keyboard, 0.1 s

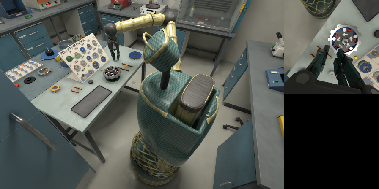R -212 637 1017, 3 100 6, -100 3 4, 25. Base. Camera 837, 1 74 68, 100 -2 0

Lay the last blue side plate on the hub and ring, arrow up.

> a1 f12 w10 i2 q4 l2
